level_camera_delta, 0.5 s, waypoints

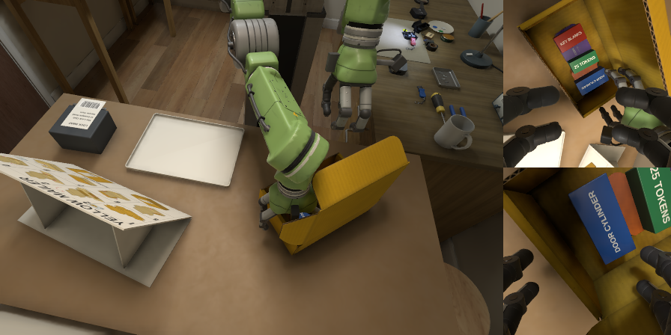R 121 564 249, 14 99 1, 99 -14 -1, 100, tips 18 -58 147, 18 58 147, -18 58 146, -18 -58 147. L 200 387 382, 1 94 -33, -1 -33 -94, 45, tips 19 31 131, 18 -31 130, -18 -31 131, -18 31 130. Base. Camera 642, 5 82 56, 100 -6 0

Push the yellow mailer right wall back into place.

R539523502499501500499t500500500i500500500m500501501r500500500 L499500501500500501501i500500500m500500500r500500500 B500500500
